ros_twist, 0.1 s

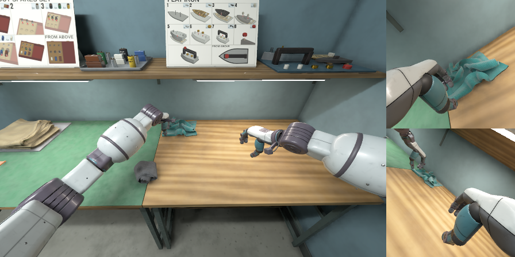R 737 -271 899, 23 7 -97, 91 33 24, 60, tips 22 18 153, 30 98 155, 6 99 155. L 955 173 837, 14 0 -99, -99 0 -14, 36, tips 21 -30 153, 30 -86 154, 6 -86 154. Base. Head 0 37. Camera 224 0 1403, 80 0 -60, 0 -100 0

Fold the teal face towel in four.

right_twist: {linear: {x: 0.000, y: 0.000, z: 0.000}, angular: {x: 0.00, y: 0.00, z: 0.00}}
right_gripper: {position: 0.060}
right_thumb: {thumb_x: 0.000, thumb_y: 0.000, thumb_z: 0.000}
right_index: {index_x: 0.000, index_y: 0.000, index_z: 0.000}
right_middle: {middle_x: 0.000, middle_y: 0.000, middle_z: 0.000}
left_twist: {linear: {x: -0.008, y: 0.003, z: -0.056}, angular: {x: 0.00, y: 0.00, z: 0.00}}
left_gripper: {position: 0.036}
left_thumb: {thumb_x: 0.000, thumb_y: 0.000, thumb_z: 0.000}
left_index: {index_x: 0.000, index_y: 0.000, index_z: 0.000}
left_middle: {middle_x: 0.000, middle_y: 0.000, middle_z: 0.000}
cmd_vel: {linear: {x: 0.000, y: 0.000}, angular: {z: 0.00}}
head: {pan: 0.00, tilt: 0.00}
